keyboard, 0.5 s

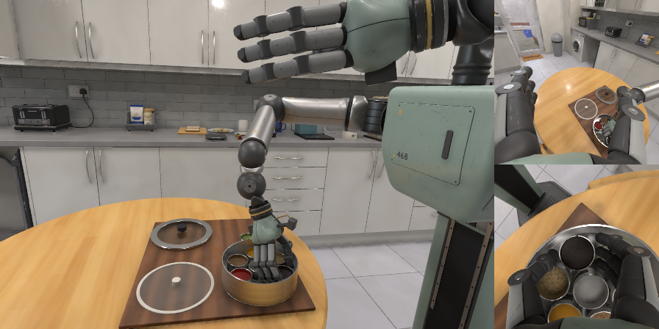R 106 444 616, 37 88 -28, -60 0 -80, 59, tips 0 -39 145, 23 37 146, 0 37 146, -23 37 146. L 38 -39 376, -87 23 43, 44 0 90, 126, tips 0 76 145, 23 -74 147, 0 -74 147, -23 -74 147. Base. Camera 1249, 1 26 97, 100 -3 0

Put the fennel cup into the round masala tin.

R> r50 w1
